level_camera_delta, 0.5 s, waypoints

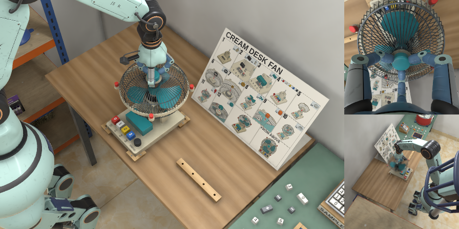R -59 941 822, 0 100 1, 6 -1 100, 33, tips 0 -26 132, 21 12 132, -21 12 132. Base. Camera 1168, 0 81 58, 100 0 0

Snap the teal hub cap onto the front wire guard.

R500508500500500500485t500505498i490496495m509495495 B500500500
